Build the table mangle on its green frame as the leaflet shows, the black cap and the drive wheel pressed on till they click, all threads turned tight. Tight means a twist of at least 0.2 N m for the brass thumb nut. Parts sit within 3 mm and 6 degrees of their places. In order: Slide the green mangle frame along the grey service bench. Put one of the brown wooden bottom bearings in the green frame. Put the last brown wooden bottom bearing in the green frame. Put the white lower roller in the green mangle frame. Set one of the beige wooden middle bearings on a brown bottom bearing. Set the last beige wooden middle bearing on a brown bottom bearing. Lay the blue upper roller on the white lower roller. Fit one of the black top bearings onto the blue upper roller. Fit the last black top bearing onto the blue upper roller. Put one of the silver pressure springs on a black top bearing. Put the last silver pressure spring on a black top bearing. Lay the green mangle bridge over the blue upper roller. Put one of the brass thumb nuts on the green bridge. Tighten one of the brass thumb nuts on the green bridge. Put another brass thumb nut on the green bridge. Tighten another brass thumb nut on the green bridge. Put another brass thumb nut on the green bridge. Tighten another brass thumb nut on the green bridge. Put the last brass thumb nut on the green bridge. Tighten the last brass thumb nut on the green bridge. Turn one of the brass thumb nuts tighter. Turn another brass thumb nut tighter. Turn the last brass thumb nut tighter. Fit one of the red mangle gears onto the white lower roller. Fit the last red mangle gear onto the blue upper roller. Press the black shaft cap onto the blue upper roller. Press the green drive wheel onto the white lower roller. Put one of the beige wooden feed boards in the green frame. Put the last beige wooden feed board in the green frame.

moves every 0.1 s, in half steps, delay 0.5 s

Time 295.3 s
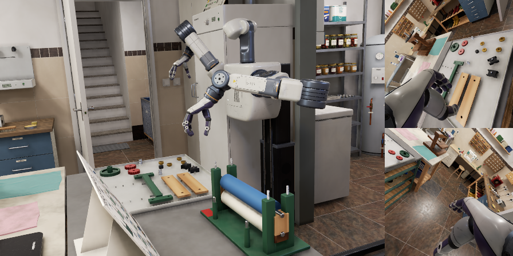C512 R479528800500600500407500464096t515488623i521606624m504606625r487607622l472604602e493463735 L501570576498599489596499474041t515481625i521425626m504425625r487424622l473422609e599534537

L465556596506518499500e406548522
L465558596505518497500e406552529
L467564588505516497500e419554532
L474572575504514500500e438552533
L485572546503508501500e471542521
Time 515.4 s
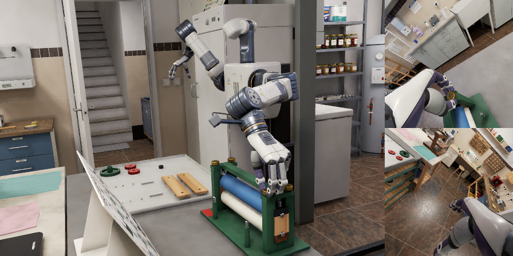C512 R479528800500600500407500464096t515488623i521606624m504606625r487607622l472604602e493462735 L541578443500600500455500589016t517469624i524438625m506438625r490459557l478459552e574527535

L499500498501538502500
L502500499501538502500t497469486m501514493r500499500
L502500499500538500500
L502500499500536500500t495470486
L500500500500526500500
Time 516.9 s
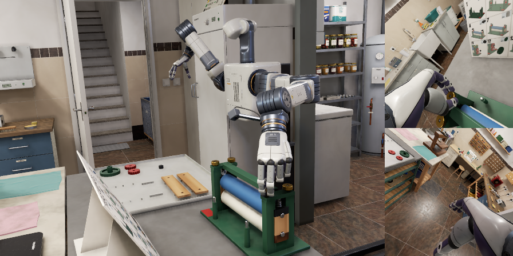C512 R479528800500600500407500464096t515488623i521606624m504606625r487607622l472604602e493462735 L541578443500600500526500597014t521468624i524440625m506438625r490457556l478458551e592529535

Lt489469486
hold
Lt488469486
L502500499500504500500
L503500498500510500500
L505500497498516501500
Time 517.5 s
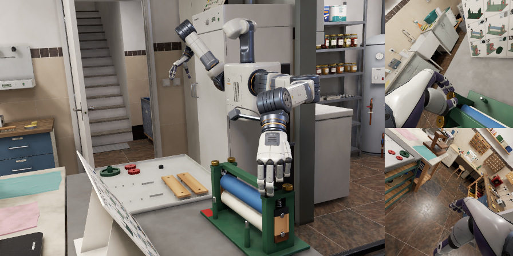C512 R479528800500600500407500464096t515488623i521606624m504606625r487607622l472604602e493462735 L541578443501600500526500596014t520468624i524439625m506438625r490457556l478458551e592529535

L505500497498518501500t488469485
L505500497500518500500
hold
L505500497
hold
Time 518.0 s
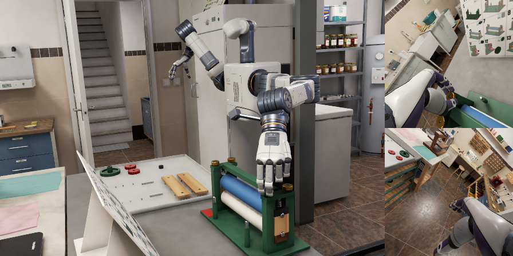C512 R479528800500600500407500464096t515488623i521606624m504606625r487607622l472604602e493462735 L540578443500600500530500596015t519468624i524440625m506438625r490457556l478458551e592529535

hold
L502502499500500500500
hold
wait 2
Lt495478492i498509497m500510496
Lt498493498i500503499m500503499
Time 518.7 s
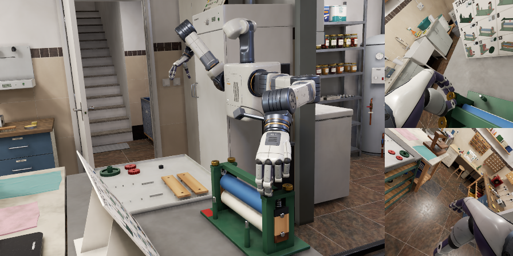C512 R479528800500600500407500464096t515488623i521606624m504606625r487607622l472604602e493462735 L541578443500600500538500593015t515469624i524439625m506438625r490457556l478458551e593530535

Lt500501500i500499500m500499500
Lt499504500i500497500m500497500
Lt499507500i500495500m500495500
Lt498512500i500490500m500489500r500500503l500501504
Lt498513500i500492500m500492500r500502506l500501503
Lt498514501m500496500r500501504l501502506
Lt498514501r500502506
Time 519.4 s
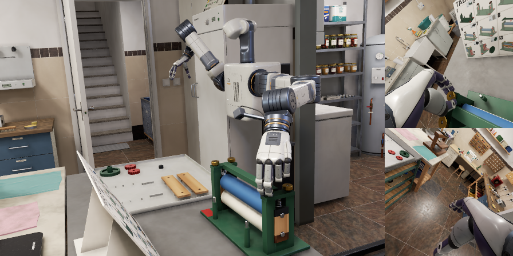C512 R479528800500600500407500464096t515488623i521606624m504606625r487607622l472604602e493462735 L541578443500600500537500593018t516469624i524437625m506436625r490457556l478458551e593530535

Lt498515502m500501500l500500503
L502492503t498516502r500502503l500500502
L502462508t497517502r500500502
L497434523500498500500
L481432555500490500500t500498500r500500501l501500501
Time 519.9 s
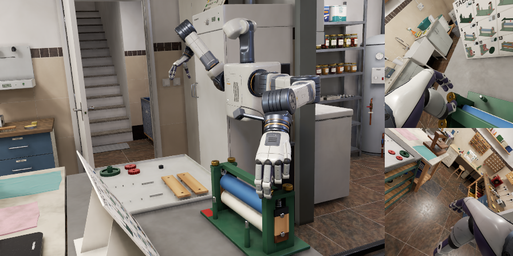C512 R479528800500600500407500464096t515488623i521606624m504606625r487607622l472604602e493462735 L540578442500600500538500593030t516473623i524428625m506427625r490458561l478460556e593530535

L462448586500482500500t501491500
L449468612500476500500
L442476628500474500500t501494500
L436486638503472501500
L436494641503470501500
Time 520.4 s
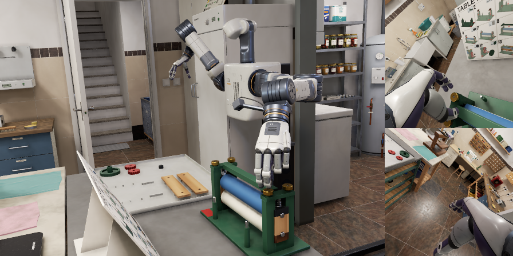C512 R479528800500600500407500464096t515488623i521606624m504606625r487607622l472604602e493462735 L540570445500600500537500593046t513489625i524428625m506427625r490460566l478461559e594528536

L436504641502470499500
L437514640502472499500
L443524625502474499500e459490493
L450532610502478499500e454490492
L465542575502484499500e464494493
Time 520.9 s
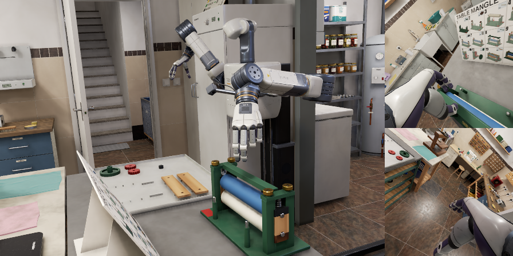C512 R480528800500600500407500464096t515488623i521606624m504606625r487607622l472604602e493462735 L528563473500600499517501599036t515479625i524428625m506428625r490460566l479461559e605529538

L483552539
L495544512
hold
hold
L500500500
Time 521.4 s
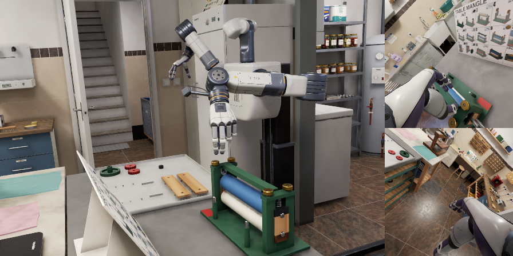C512 R479528800500600500407500464096t515488623i521606624m504606625r487607622l472604602e493462735 L515567503500600499496501600036t515479625i524428625m506428625r490460566l479461559e598528536

hold
L498504501
L497520499
L496528500503498501500t500495500i500504500m500505500
L498522501
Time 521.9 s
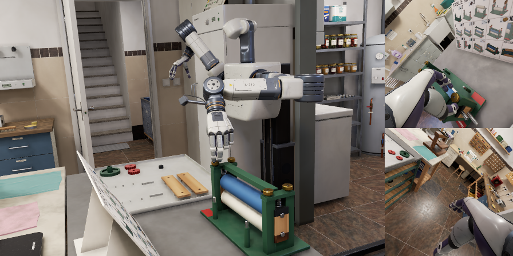C512 R480528800500600500407500464096t515488623i521606624m504606625r487607622l472604602e493462735 L514574506500600499494501600036t515479625i524428625m506428625r490460566l479461559e596529536

L498508501t500495500i500504500m500505500
Lt500495500i500504500m500505500
Lt500495500i500504500m500505500
Lt500495500i500504500m500505500
Lt500500499i500504500m500501500
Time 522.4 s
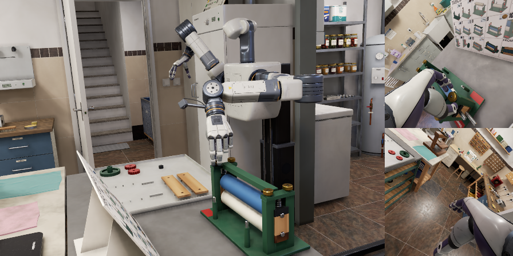C512 R479528800500600500407500464096t515488623i521606624m504606625r487607622l472604602e493462735 L513577506500600500493499600032t515477625i524429625m506430625r490460566l479461559e595529536

Li500504500
Li500504500m500500499
Lt500497500i499500500m500502500
Lt501485496i499505498m500507497r500500498l500500498
Lt502477493i498509497m499511496r500500497
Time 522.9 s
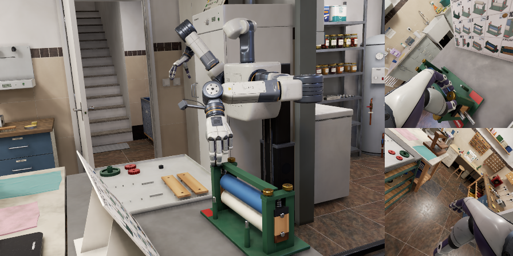C512 R479528800500600500407500464096t515488623i521606624m504606625r487607622l472604602e493462735 L513578506500600501493499600021t515471625i524436625m506436626r490460566l479461559e595529536

Lt502476492i498511496m499512495l501500497
Lr500500497
Lm500512495r500500497l501499498
Ll500500498
Li499510497r500500497l500500498
hold
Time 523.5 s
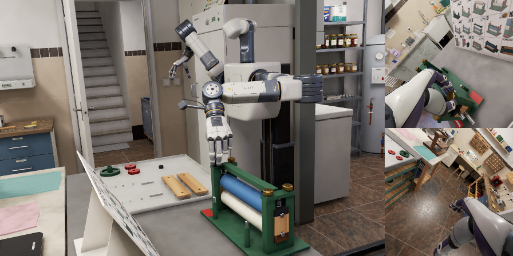C512 R479528800500600500407500464096t515488623i521606624m504606625r487607622l472604602e493462735 L513578506500600501493499600017t516469624i524438625m506437625r490460564l479461558e595529536

Lr500499497l500499498
hold
L502500499500510500500
L502500499500524500500t501478492r500499498l500499498
L502500499500536500500t501477491
L500500500500540500500t500473490i498511496m499513495r500499499
L500500500498540501500t500470488i498513495m499514494r500498499
L500500500498540501500t499469486i497515494m500514493
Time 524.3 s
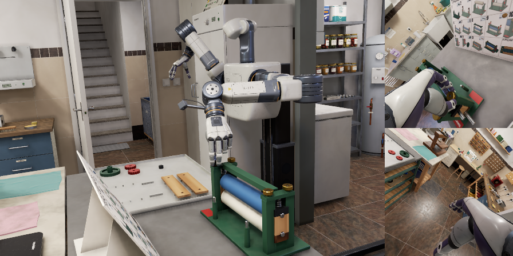C512 R479528800500600500407500464096t515488623i521606624m504606625r487607622l472604602e493462735 L513578506500600501493499600016t516469624i524439625m506437625r490459558l478459553e595529536

L500500500500540500500t499472488i498513495m500512494
L499500498500540500500t498470487i497515494m500513494
L497500499501540502500i498516494r499500500
L499500498501540502500t496470487
L499500498501534502500
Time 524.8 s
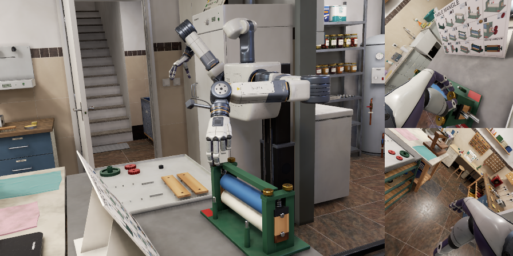C512 R480528800500600500407500464096t515488623i521606624m504606625r487607622l472604602e493462735 L513578506500600500522500598015t518469624i524439625m505439625r490458556l478458551e601530537

L499500498498524501500
L499500498498516501500t494470487
L497500499500514500500
L499500498500514500500t493471487
L499500498500514500500
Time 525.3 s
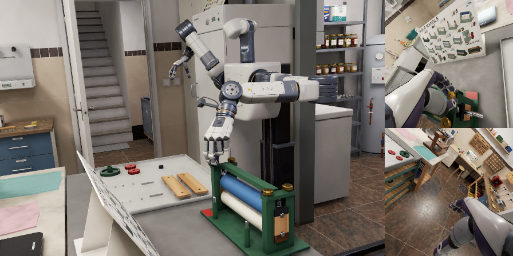C512 R480528800500600500407500464096t515488623i521606624m504606625r487607622l472604602e493462735 L513578506500600501552499585014t520468624i525439625m504439624r490457556l478458551e608531539

L499500498500514500500t492471486
L497500499500514500500
L497500499500514500500t491471487
L499500498500500500500
Lt490471487m502513494
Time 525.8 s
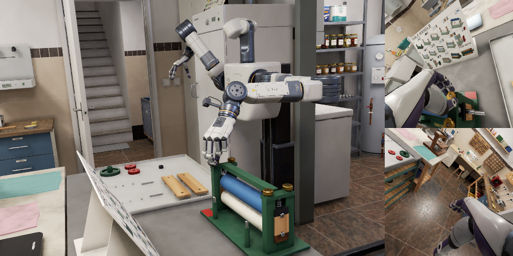C512 R480528800500600500407500464096t515488623i521606624m504606625r487607622l472604602e493462735 L513578506500600500563500578013t520468624i525439625m504439624r490457556l478458551e611531540

hold
hold
Lt489471486m500513494
hold
L497500499500510500500
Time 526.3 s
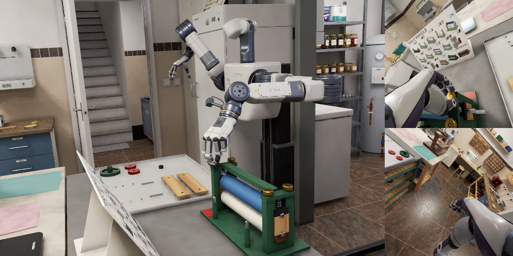C512 R480528800500600500407500464096t515488623i521606624m504606625r487607622l472604602e493462735 L513578506500600500568500574013t520467624i525439625m504439624r490457556l478458551e612531540

L497502499500524500500
L499500498500534500500
L499500498500538500500t490470487i496513495
L498500497501528502500
hold
hold
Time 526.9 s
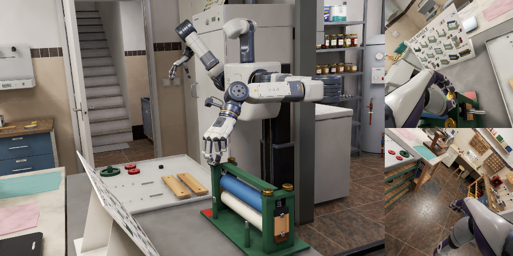C512 R479528800500600500407500464096t515488623i521606624m504606625r487607622l472604602e493462735 L513578506500600500568500573014t518468624i525440625m505439625r490457556l478458551e612531540

L500502496499502498500
L501502495
Lt491469486
L501502497500500500500
hold
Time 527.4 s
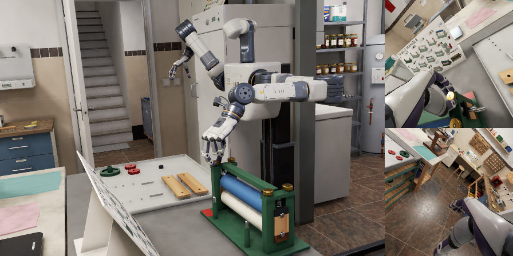C512 R480528800500600500407500464096t515488623i521606624m504606625r487607622l472604602e493462735 L513578506499600500582501557015t516469624i523440625m505438625r490457556l478458551e614531541

hold
hold
Lt497477491i499508497m501512495
Lt497492498i500503499m500504499
Lt500501500i500499500m500499500
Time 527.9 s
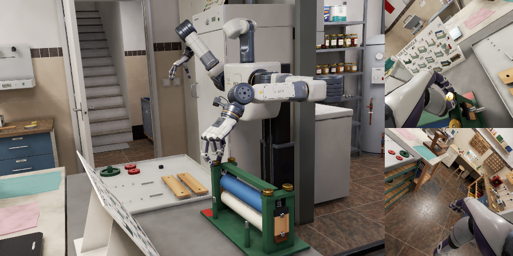C512 R479528800500600500407500464096t515488623i521606624m504606625r487607622l472604602e493462735 L513578507500600500583500556015t515469624i523441624m505438625r490457556l478458551e613531541

Lt499503500i500497500m499497500
Lt498504500i500495500m500495500
Lt498509500i500488501m500490500r500502504l500501504
Lt499509500i500488501m500493500r500501504l500501503
Lt500505500i500493501m501496500r500502507l501502506
Lt501501500l501500503
Lt501498500r500500503l500500503
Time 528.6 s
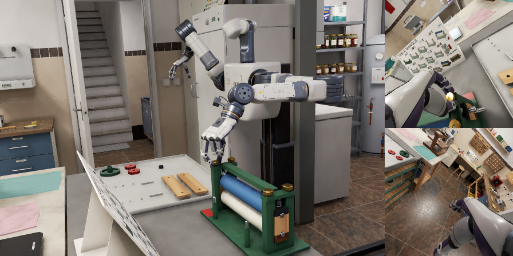C512 R479528800500600500407500464096t515488623i521606624m504606625r487607622l472604602e493462735 L513578507499600500583501556019t516472624i523440624m506436625r490457556l478458551e613531541

L500494500i501500500r500500502l500500502
L504464500502504499500r500500502
L510434501502512499500
L523436508500534500500r500500502l501500501
L537458516500554500500
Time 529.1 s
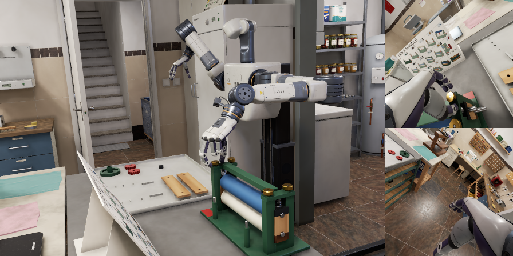C512 R479528800500600500407500464096t515488623i521606624m504606625r487607622l472604602e493462735 L513578506500600500583500556038t514480624i523428626m506428625r490460563l478460557e613531541

L545482518500568500500
L548492519500570500500l500501501
L542502517501566502500
L536514514501556502500
L522534510500536500500
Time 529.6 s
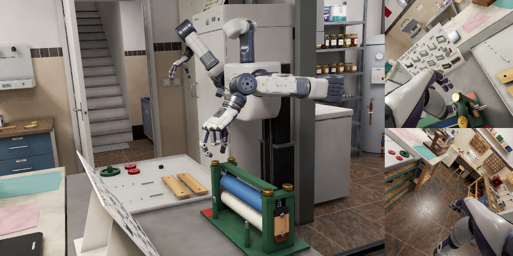C512 R479528800500600500407500464096t515488623i521606624m504606625r487607622l472604602e493462735 L515569507500600500588500548036t515479624i524428626m506428625r490460565l478460559e615531541

L512546505500518500500
L504538502
hold
L500504500
hold
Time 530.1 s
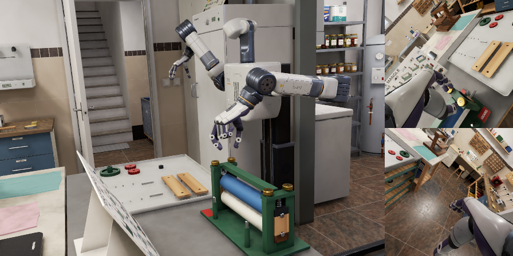C512 R480528800500600500407500464096t515488623i521606624m504606625r487607622l472604602e493462735 L525567511499600500600501497036t515479624i524428626m506428625r490460566l478461560e621532544

hold
L500516500501500497500
L500528500t500495500i500506500m500505500
L500526500
Lt500495500i500506500m500506500
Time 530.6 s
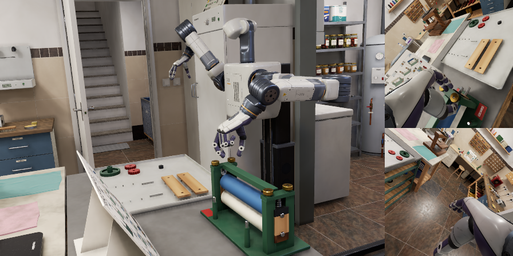C512 R479528800500600500407500464096t515488623i521606624m504606625r487607622l472604602e493462735 L526574512499600500599501489036t515479624i524428626m506428625r490460566l478461560e622532544

Lt500496500i500506500m500506500
Lt500496500i500506500m500506500
Lt500496500i500506500m500506500
Lt500501500i500502500m500503500
Lt501488497i498507498m499506497r500500498l501499498
Lt503475491i497512495m499511494r500500497
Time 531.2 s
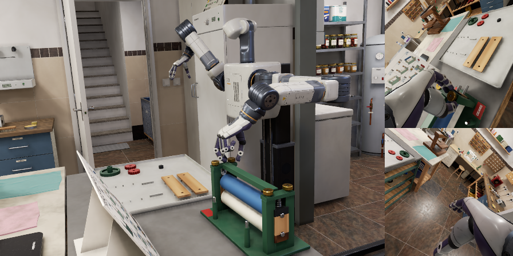C512 R479528800500600500407500464096t515488623i521606624m504606625r487607622l472604602e493462735 L526578512501600501599499489026t515474624i524434626m506433626r490460566l478461560e621532544

Lt504466485i497517493m499515492l501500497
Lt504467486r500500497l501500497
Li497517493m499516493r500500497
Lr500500497l501500498
Lr500500497l500500498
hold
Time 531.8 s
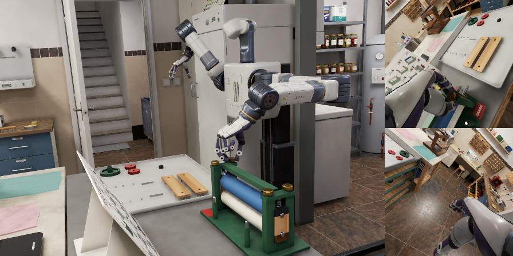C512 R479528800500600500407500464096t515488623i521606624m504606625r487607622l472604602e493462735 L526578512501600500599499489017t515471624i524439626m506439625r490460565l479461559e621532544

Lt504468486r500499497l500500498
hold
Lr500499497l500499498
L499500498500506500500
L499500498500520500500
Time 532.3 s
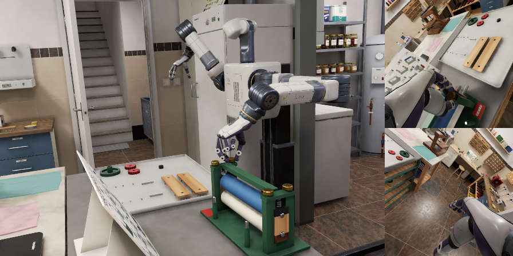C512 R479528800500600500407500464096t515488623i521606624m504606625r487607622l472604602e493462735 L527578512501600500599499489015t514470624i524439625m504439625r490460561l479461555e622532544

L499500498500534500500r500499499l500499499
L499500498500540500500
L500500500500540500500
L500500500500540500500
L500500500500540500500t499468486i497519492m501513493r499499499l500499500
L500498500500540500500
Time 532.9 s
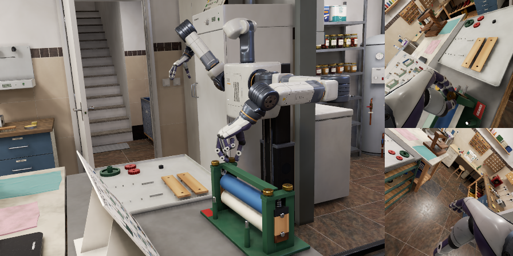C512 R480528800500600500407500464096t515488623i521606624m504606625r487607622l472604602e493462735 L527578512501600500598500481015t515469624i524439625m504440625r490459557l478460552e621532544

L500500500500540500500
L500500500502540499500t497468487i498519493
L501500502501540497500
L501500502499540498500t496468486m501512494
L501498502500534500500
